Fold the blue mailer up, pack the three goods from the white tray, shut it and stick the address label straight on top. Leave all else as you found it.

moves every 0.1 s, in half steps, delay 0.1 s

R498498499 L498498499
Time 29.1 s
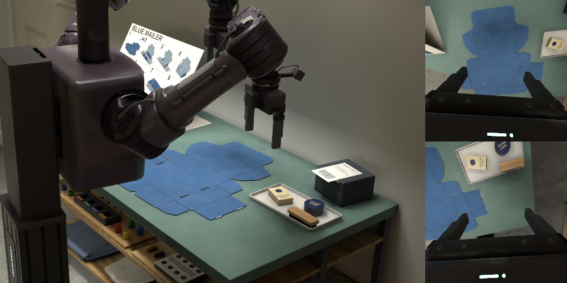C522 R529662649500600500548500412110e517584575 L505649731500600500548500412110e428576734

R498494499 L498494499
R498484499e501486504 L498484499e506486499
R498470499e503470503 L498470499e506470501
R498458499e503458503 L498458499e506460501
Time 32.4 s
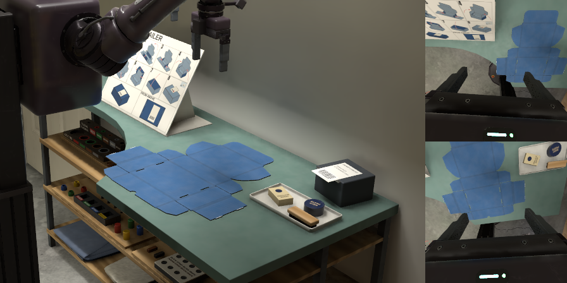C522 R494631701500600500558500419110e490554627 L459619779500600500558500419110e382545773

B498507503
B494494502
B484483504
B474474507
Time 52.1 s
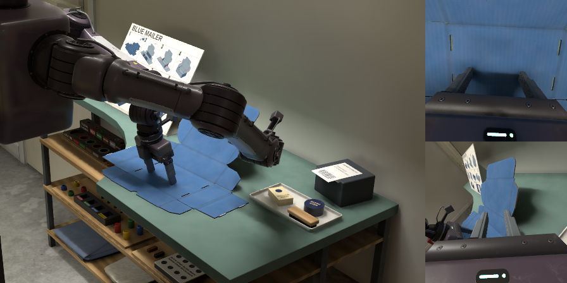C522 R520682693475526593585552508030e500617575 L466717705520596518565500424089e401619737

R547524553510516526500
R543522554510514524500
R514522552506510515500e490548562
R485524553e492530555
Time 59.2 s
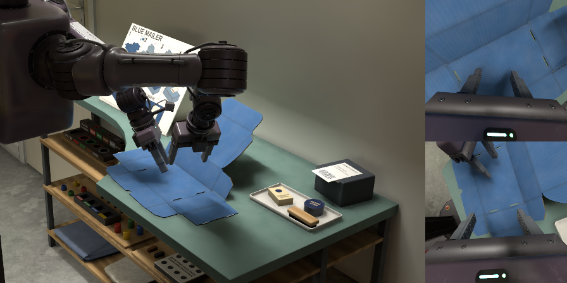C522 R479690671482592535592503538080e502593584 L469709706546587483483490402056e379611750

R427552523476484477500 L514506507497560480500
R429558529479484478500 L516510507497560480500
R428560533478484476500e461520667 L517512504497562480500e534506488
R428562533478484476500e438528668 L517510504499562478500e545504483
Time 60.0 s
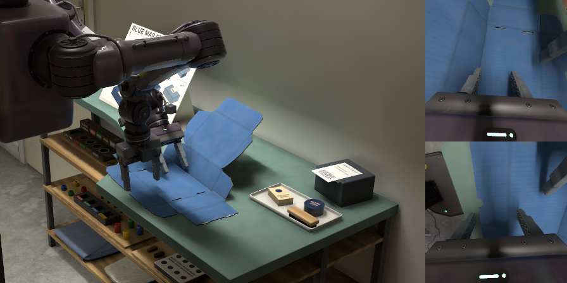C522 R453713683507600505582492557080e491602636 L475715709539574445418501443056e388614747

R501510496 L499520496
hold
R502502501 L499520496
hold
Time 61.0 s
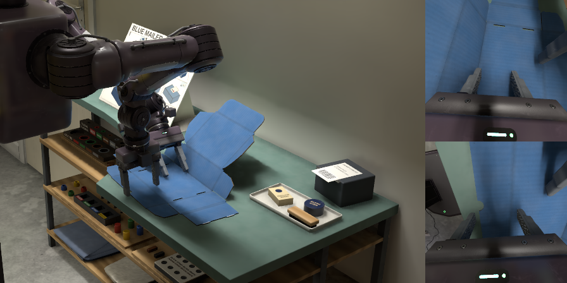C522 R454715682507600505581491557080e491603636 L476716709539573444418500443056e388615746

hold
R501476498 L499496496
R501454498 L499474496
R501464496 L501470496
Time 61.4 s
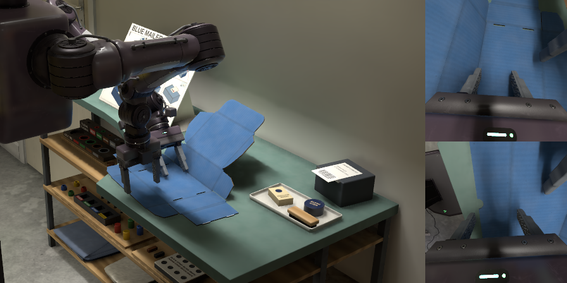C522 R454711682507600505582492557080e491600635 L476714709538574445418500443056e387614747

hold
R497498497
hold
hold
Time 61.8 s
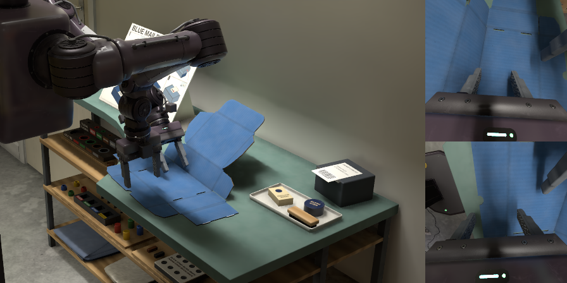C522 R454709682507600505581491557080e492599634 L476712709539574446418500442056e387612747

L500498498
R498500499
R496500499
hold
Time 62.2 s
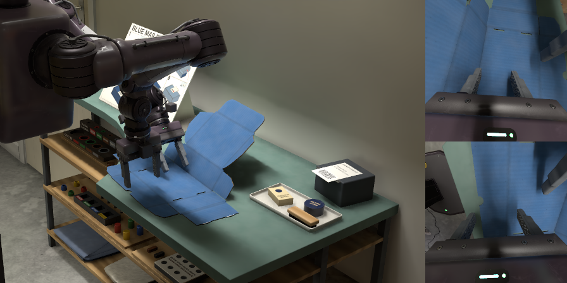C522 R454709682507600504581492557080e491599635 L476712709539574446418500442056e386612747

hold
hold
R495508495502506500500 L500502492500506500500
R492518494502512500500 L501506485500512500500
R495524495e496518509 L499516488
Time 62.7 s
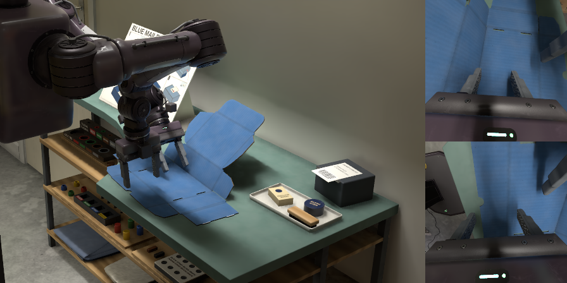C522 R453710682507600505583491555080e491601635 L476712708537574444416500445056e388613747

R500526498e496514509 L499524494
R500520498e499512504 L498526499
R500512498e502508501 L500522498
R500506498e502504501 L498520499
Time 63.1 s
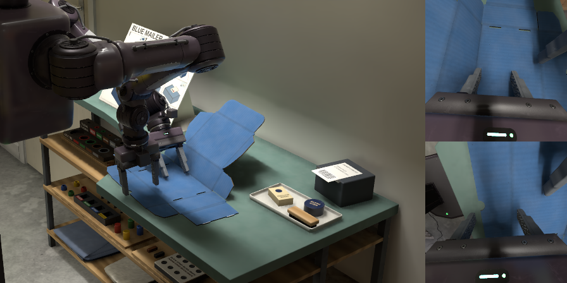C522 R453715682508600505584491553080e490603636 L476716707536574443415500447056e390615746

hold
hold
L498520499
hold
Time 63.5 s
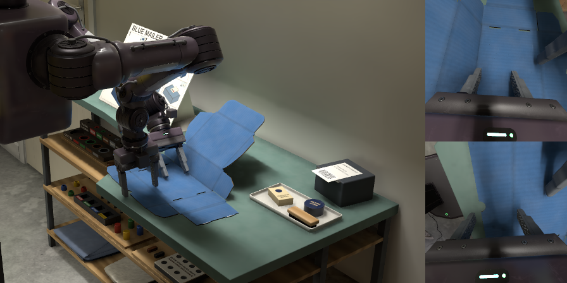C522 R452716682508600505584491553080e490604636 L476716707536573442415500447056e390616745

hold
hold
R504498499
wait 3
R504506501 L498522499
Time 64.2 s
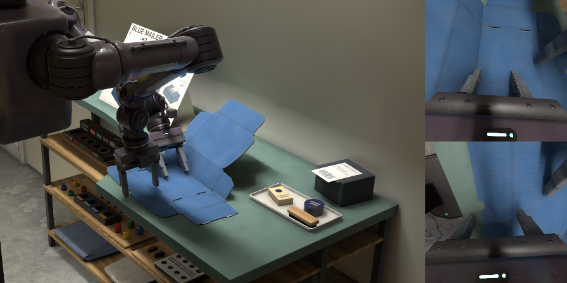C522 R453716682508600505584491553080e490603636 L476716707536573442415500447056e390616745

R509512502
R512510506 L493522496
R514502509500502502500 L490522494
R519502510502502500500 L488522493
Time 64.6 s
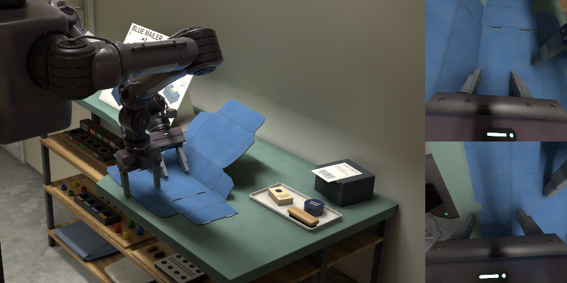C522 R455717683507600504585492553080e491604636 L476716707537573442415501447056e389616746

R514500509 L486522491
R514496507
R514492507
R514486507
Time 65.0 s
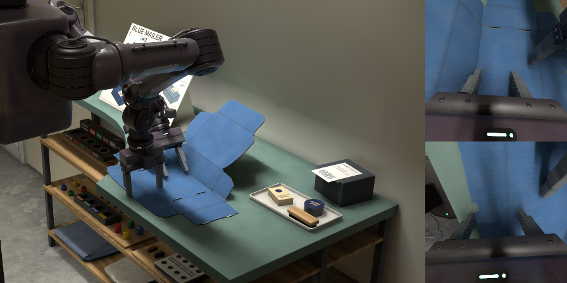C522 R455717683506600504584493553082e491604635 L476716707537573443415501447055e389616746

R514480507
R516476509
R519474510
R521472512
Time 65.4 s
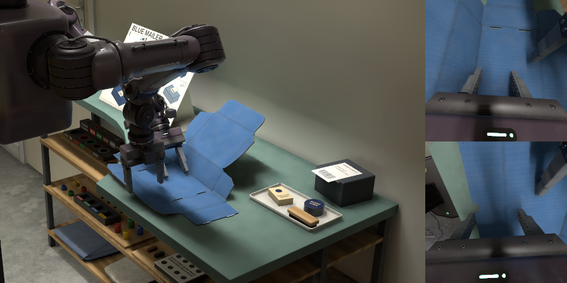C522 R456712684506600504584493553082e492602634 L476716707537573443416501447055e389615746

R524470515 L488524491
R527470518e500474498
R534472523 Le507502494
R541478525
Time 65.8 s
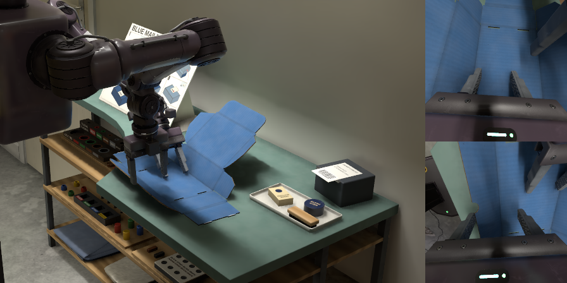C522 R459707686505600503584494554082e492597633 L476716707537573443416501446055e389615746

R546486528
R545492527
R545496527
R542502523
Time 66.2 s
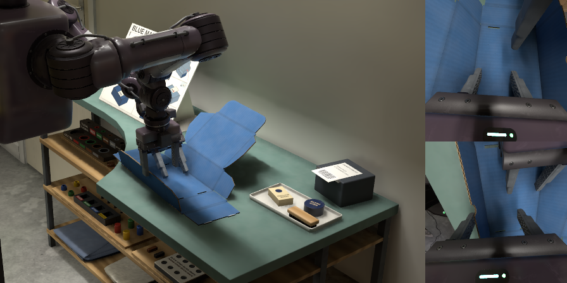C522 R468704691506600504585492553080e492595633 L476716707537573443416501446055e389615746

R538508522
R535514519
R530518516
R525520513
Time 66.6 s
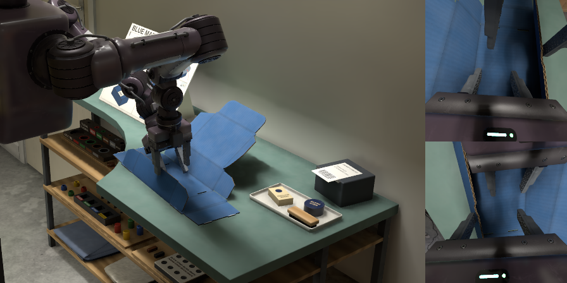C522 R475707696506600505585492553080e492597634 L476716707537573443416501446055e389615746

R521520510
R513514503
R506506499
R496490493
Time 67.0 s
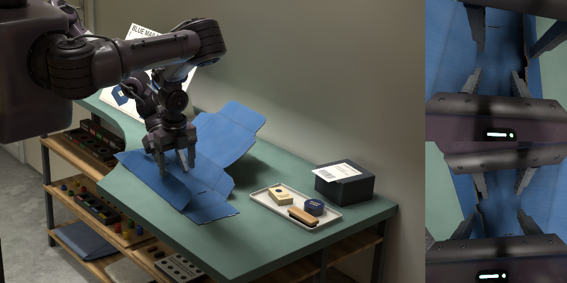C522 R477709697506600505585492553080e492599634 L476716707537573443416501446055e389615746

R484470485501500498460e503478493
R468446477501500498460e505464487
R460434470501500498460e505462485
R475456479e502472489
